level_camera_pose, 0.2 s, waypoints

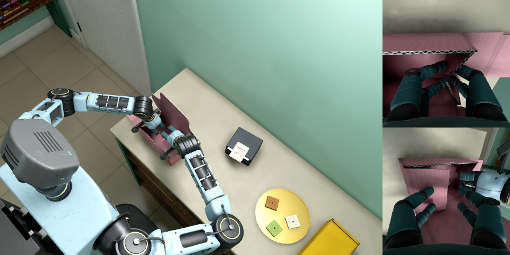R -71 1151 551, -29 80 52, -60 -58 55, 44, tips 19 -30 131, 19 31 131, -19 31 132, -19 -30 131. L -150 1230 649, 13 98 15, -65 -3 76, 0, tips 17 7 130, 19 -5 125, -19 0 126, -19 14 132. Base. Camera 1270, 0 89 46, 100 -1 0
R482788388471580552440442555044t500500500i500500500m500500500r500500500 L463808412513598515435497576000t500500500i500500500m500500500r500500500 B500500500

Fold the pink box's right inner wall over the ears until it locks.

R500785370450555567456418535045t499500500i500501500 L463811413512598513435498576000t502478487i500518491m500522485r500462475
